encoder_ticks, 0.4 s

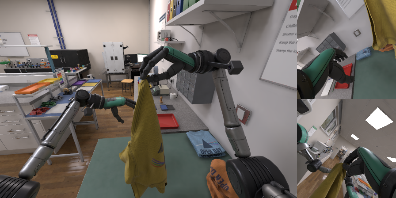R joints 54 14 -7 95 110 -87 -33, 410 -34 1461, -13 78 -61, -9 61 79, 0, tips 17 45 121, 18 60 127, 4 58 126, -13 51 121, -28 53 110. L joints 54 16 -23 66 86 -75 -56, 597 44 1224, 14 -47 -87, -23 84 -49, 69, tips 15 -5 125, 21 -89 125, 4 -89 125, -13 -90 122, -27 -87 110. Torso joints 456. Base. Head -5 25. Camera 93 -8 1548, 90 -8 -42, -9 -100 0
2667,2206,1964,3128,3303,1055,1674,0,17,45,121,18,60,127,4,58,126,-13,51,121,-28,53,110,2661,2233,1787,2804,3025,1200,1415,69,15,-5,125,21,-89,125,4,-89,125,-13,-90,122,-27,-87,110,456,0,0,2048,1992,2332

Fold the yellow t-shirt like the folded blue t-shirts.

2667,2206,1964,3127,3303,1055,1673,0,19,67,111,20,39,118,4,50,121,-13,51,121,-27,53,110,2588,2262,1763,2990,2979,1214,1541,66,15,-6,125,21,-88,125,4,-87,125,-13,-88,122,-28,-90,109,456,0,0,2048,1991,2333
